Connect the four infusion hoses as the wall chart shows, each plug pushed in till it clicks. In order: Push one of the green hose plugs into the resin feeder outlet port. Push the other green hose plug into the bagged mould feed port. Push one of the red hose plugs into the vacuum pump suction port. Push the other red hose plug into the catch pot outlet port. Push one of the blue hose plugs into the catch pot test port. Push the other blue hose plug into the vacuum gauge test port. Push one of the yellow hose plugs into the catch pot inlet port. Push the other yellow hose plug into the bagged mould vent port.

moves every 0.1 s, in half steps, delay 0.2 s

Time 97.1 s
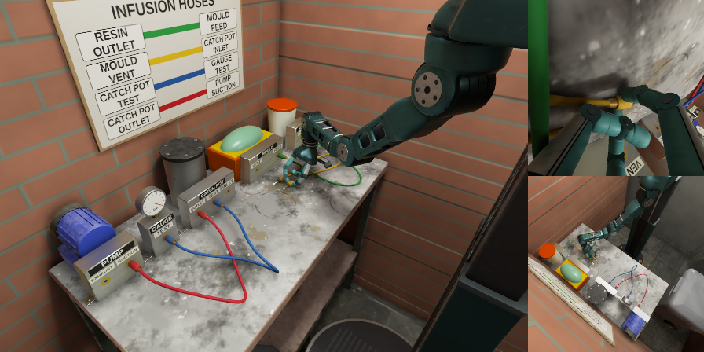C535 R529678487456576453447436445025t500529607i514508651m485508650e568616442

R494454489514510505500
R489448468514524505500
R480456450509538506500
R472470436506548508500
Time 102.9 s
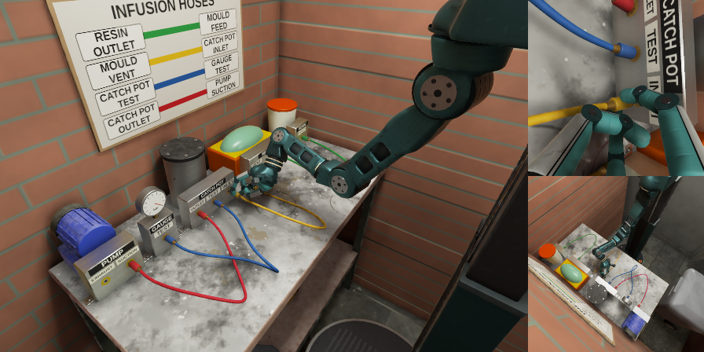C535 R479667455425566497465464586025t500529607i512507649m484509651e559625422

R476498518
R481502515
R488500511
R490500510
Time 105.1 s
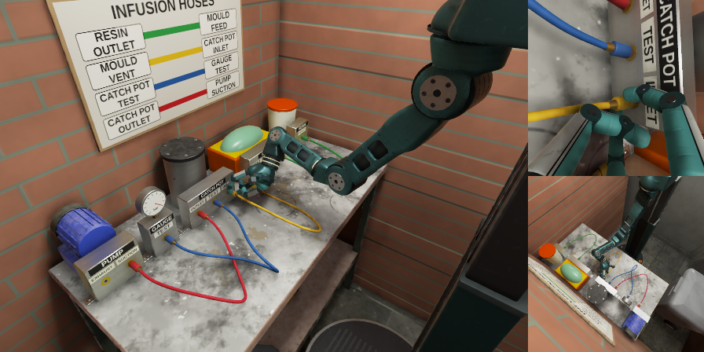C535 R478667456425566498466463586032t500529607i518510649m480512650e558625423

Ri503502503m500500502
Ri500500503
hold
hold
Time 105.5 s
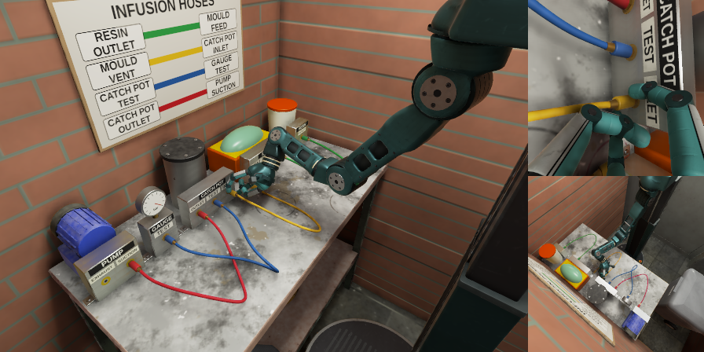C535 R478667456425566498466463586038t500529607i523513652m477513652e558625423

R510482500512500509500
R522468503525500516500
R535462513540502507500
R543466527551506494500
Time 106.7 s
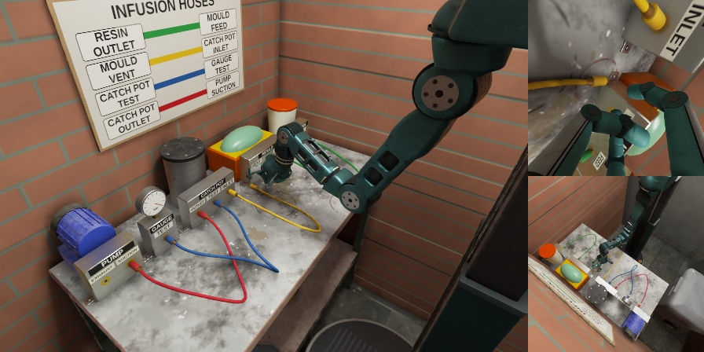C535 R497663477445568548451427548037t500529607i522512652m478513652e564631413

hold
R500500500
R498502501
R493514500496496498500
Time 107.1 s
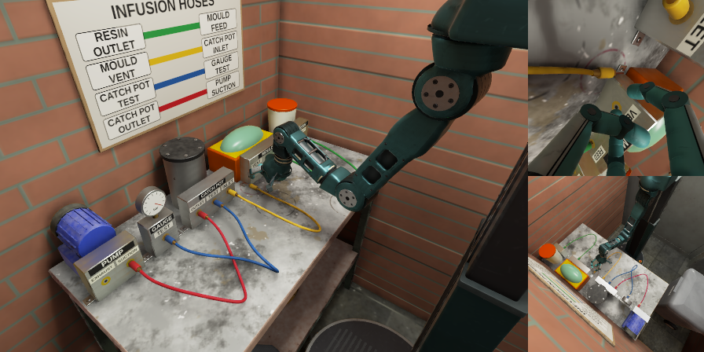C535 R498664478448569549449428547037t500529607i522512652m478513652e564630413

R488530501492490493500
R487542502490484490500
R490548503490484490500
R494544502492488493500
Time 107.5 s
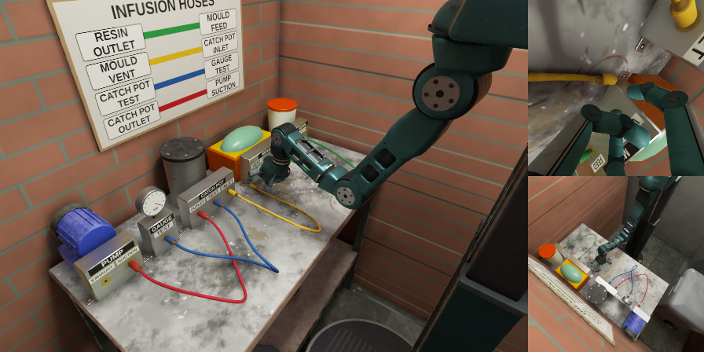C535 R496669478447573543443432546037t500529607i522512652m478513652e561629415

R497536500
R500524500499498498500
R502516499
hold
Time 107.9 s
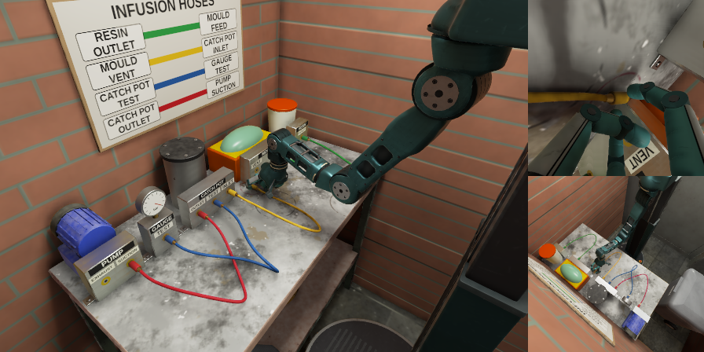C535 R495677478448576538438436545037t500529607i522512652m478513652e560628417

hold
hold
Ri494496501m506496501
Ri487493495m513493495
Ri487492494m513492494
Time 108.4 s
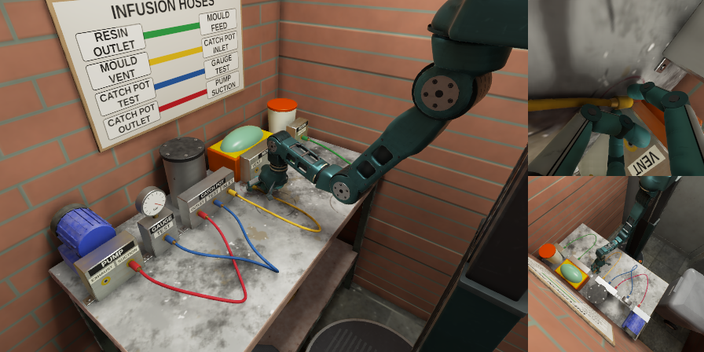C535 R495678478448577538438436545035t500529607i521512652m479512652e560628417

Ri487492493m513492493
Ri487493493m513493493
hold
hold
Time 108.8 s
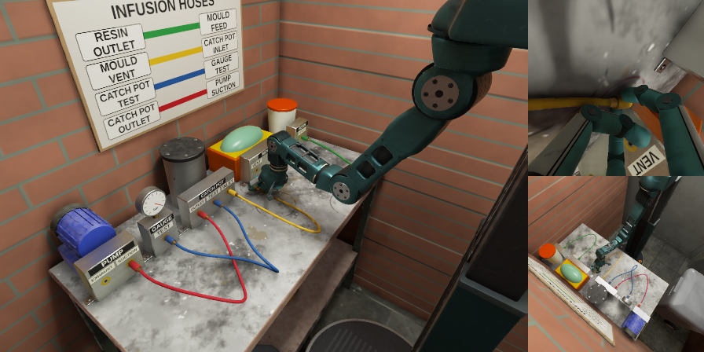C535 R495678478448577538438436545025t500529607i514508650m485508650e560628417

Ri488493493
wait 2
R514488489504500499500
R528476481510500497500
R539474483519502488500
R541476494529502478500
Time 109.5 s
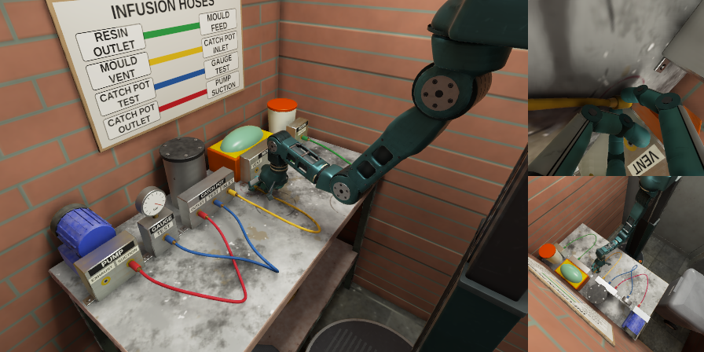C535 R497676477448576539438435544025t500529607i514508650m485508650e563630414

R540484510534504472500
R536492521533504470500
R527496525525504471500
R519500521516502475500
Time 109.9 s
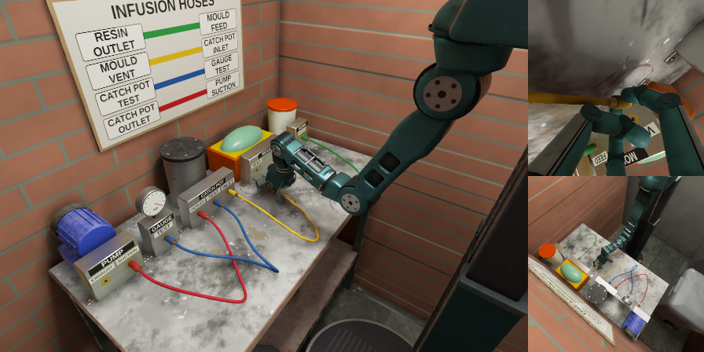C535 R505672477460574555429438533025t500529607i514508650m486508650e564632409

R510500513508502484500
hold
hold
hold
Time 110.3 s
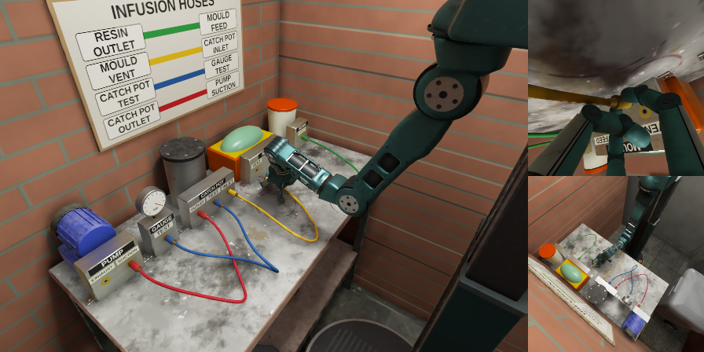C535 R509672481472573563421446528025t500529607i514508650m486508650e562631409

R499488506500496500500
R498476511500492500500
R498474514501492502500
R497484512501494502500
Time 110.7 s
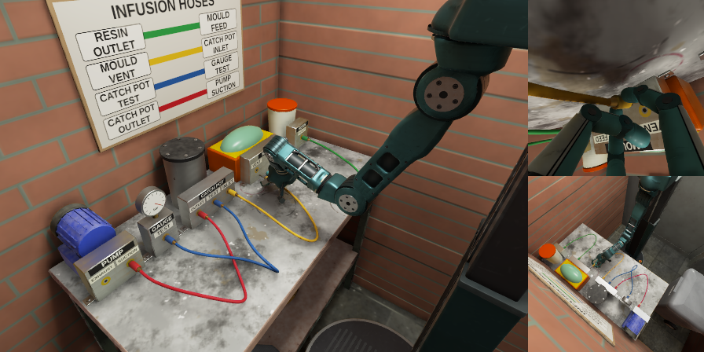C535 R509669482471573562420446526025t500529607i514508650m486508650e562631410

R496492511500496500500
R492498509
R487500510
R486500508
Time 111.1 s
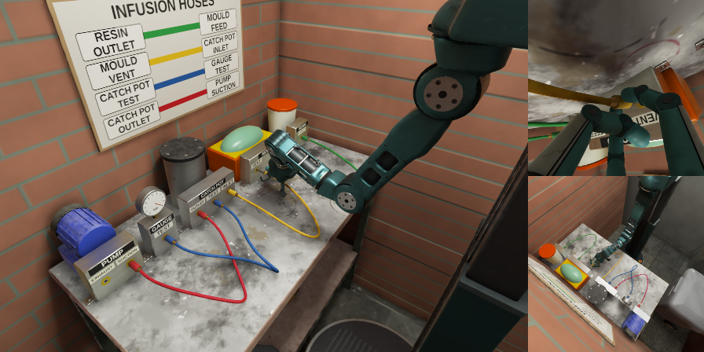C535 R508667484469573561419445523025t500529607i514508650m486508650e561630411

R489498506
hold
R500500500
hold
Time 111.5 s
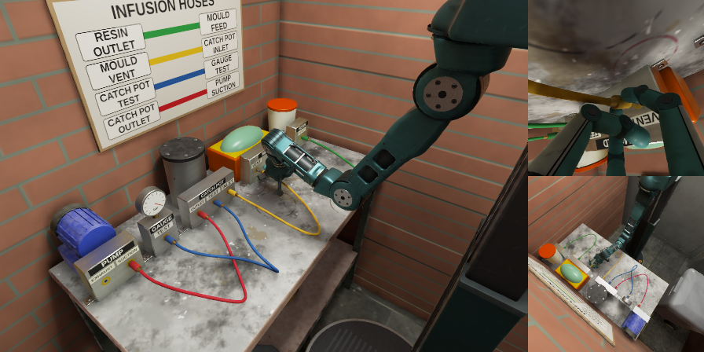C535 R506667486469572561420445523025t500529607i514508650m486508650e559629413

hold
hold
R492500506
R486498511
R481498515
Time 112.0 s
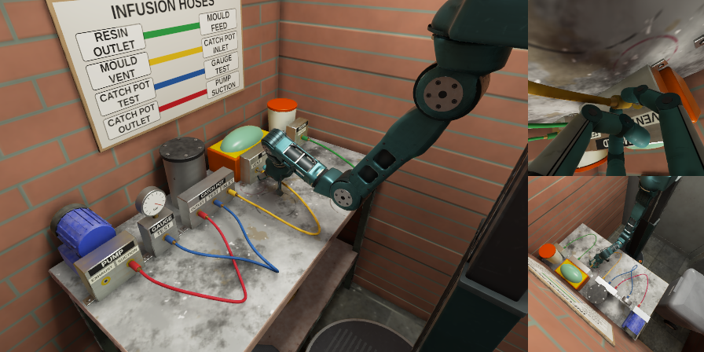C535 R506667486469573561420445523025t500529607i514508650m486508650e559629413

R479498516
R478500517
R478500517
R478498517
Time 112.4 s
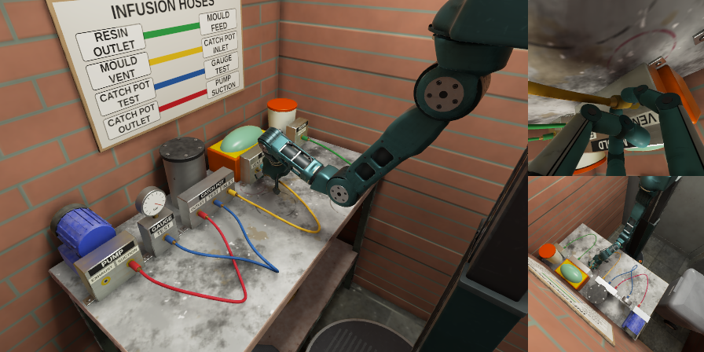C535 R503667488469573561419446524024t500529607i514508650m486508650e556627415

R482500513t500500499
R487500510
hold
hold
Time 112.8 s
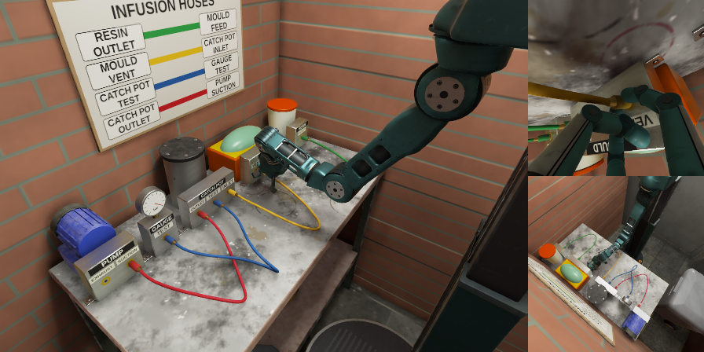C535 R501667489469573561419446524024t500529606i514508650m486508649e554626417

hold
R494500505
R498500501
R503500498
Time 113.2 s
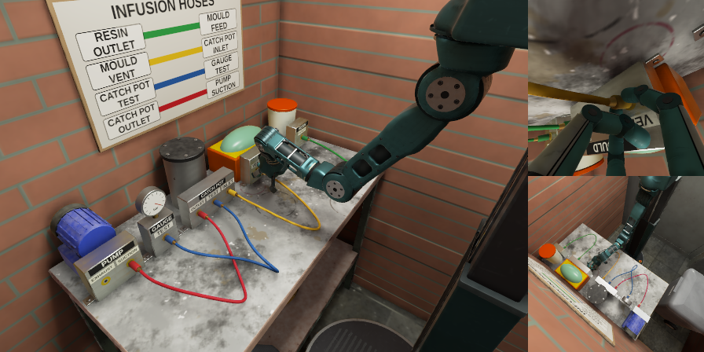C535 R501667489469573561419446524024t500529606i514508650m486508649e554626417

R508500494
hold
hold
hold
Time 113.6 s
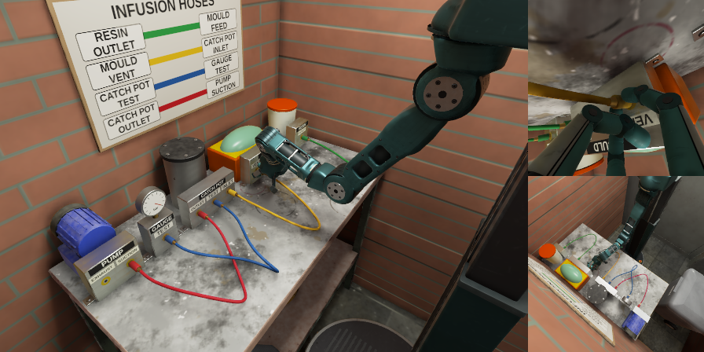C535 R501667489468572561420445523025t500529606i515508650m486508650e556627416

Rt500500501
Ri505503499m495503499
Ri506504499m494504499
hold
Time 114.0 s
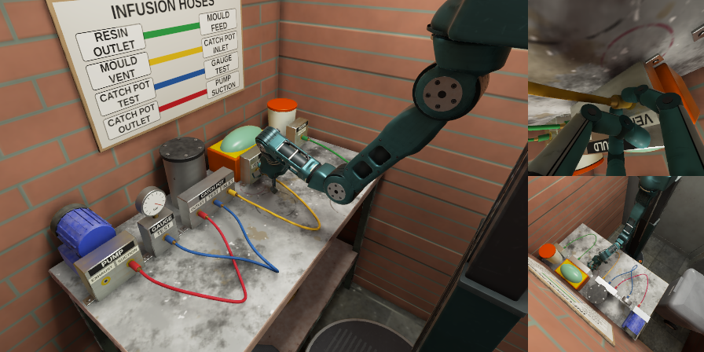C535 R501667489468572561420445523026t500529607i515509650m485509650e556627416

Ri508505500m492505500
Ri504502502m496502502
Ri502501503m498501503
hold
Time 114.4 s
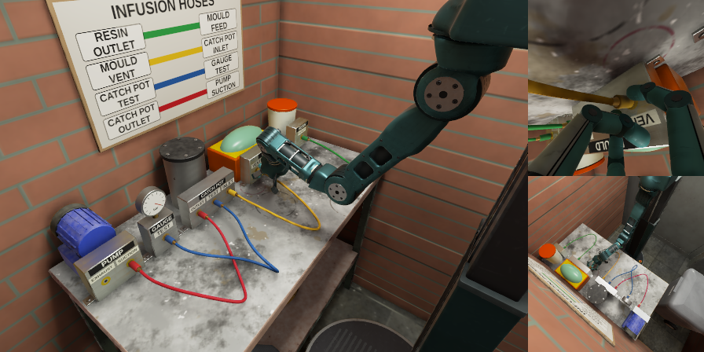C535 R502667488469572561420445523038t500529607i523513650m477513649e556627415

Ri498499502
Rm501499501
Ri499499500
hold
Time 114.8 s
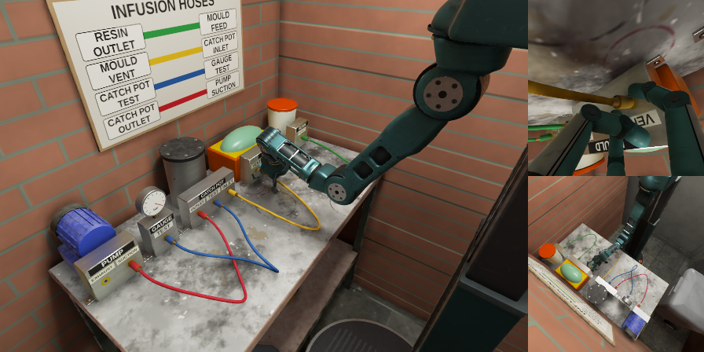C535 R502667489469573561420445523037t500529607i522513653m477513652e556627415

hold
R507480490505500506500
R517458479510500513500
R535442463515500519500
R553440454519500521500
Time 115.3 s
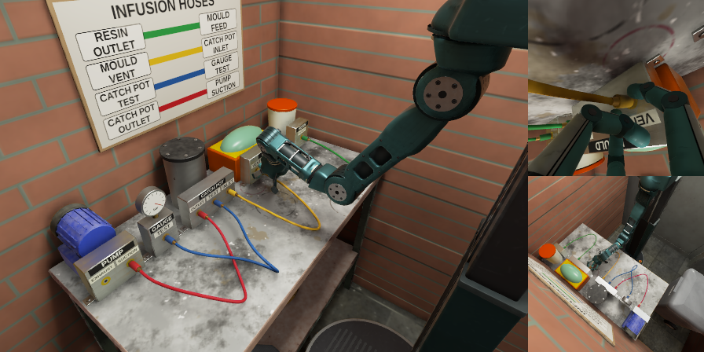C535 R503665487467570563421443522037t500529607i522513652m478513653e559629413

R573446447520500523500
R580454447517500519500
R573466454512500513500
R558476464
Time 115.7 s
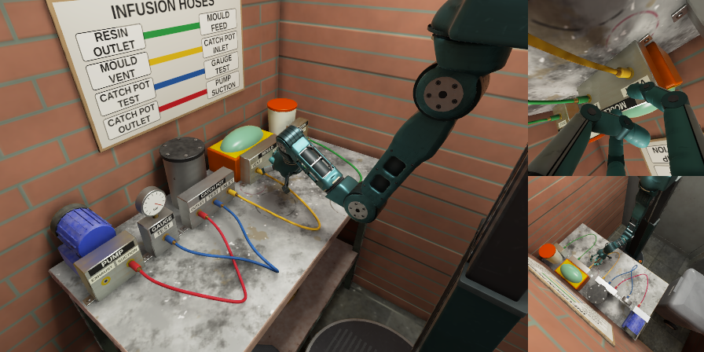C535 R514653478457557570430430514037t500529607i522513652m478513653e575636400

R533490480
hold
hold
R498500501
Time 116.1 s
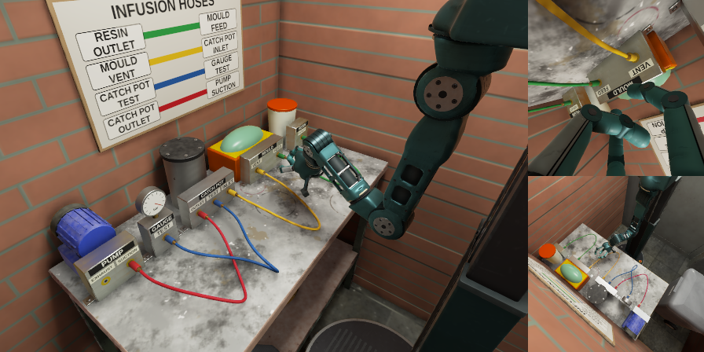C535 R524648472455552572433426511037t500529607i522513652m478513653e582637394

hold
hold
hold
hold
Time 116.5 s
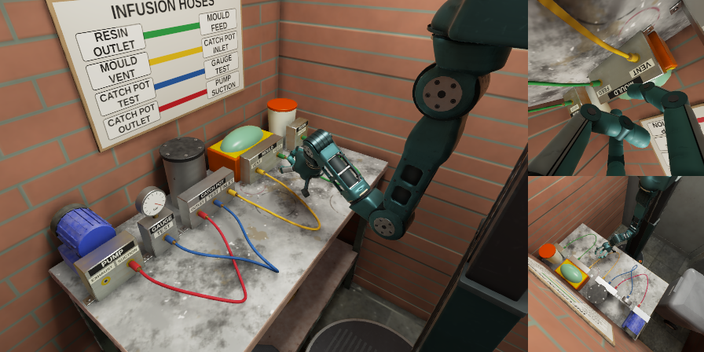C535 R524649472455552573433426512037t500529607i522513652m478513653e582637394

hold
hold
hold
hold
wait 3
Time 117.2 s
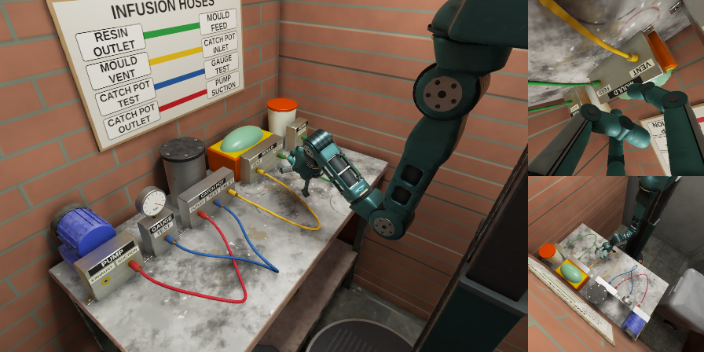C535 R524649472455552573433426512037t500529607i522513652m478513653e582637394

hold
hold
hold
hold
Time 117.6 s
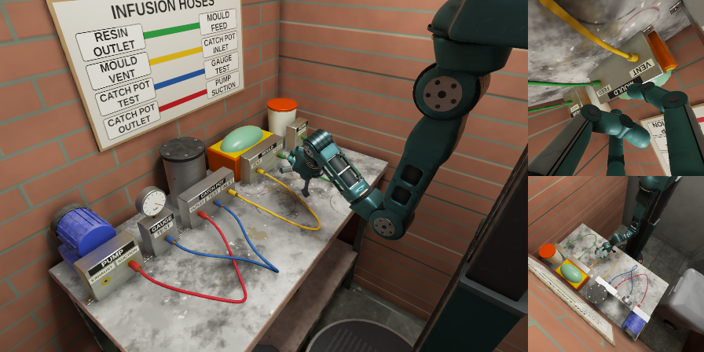C535 R524649472455552573433426512037t500529607i522513652m478513653e582637394

done
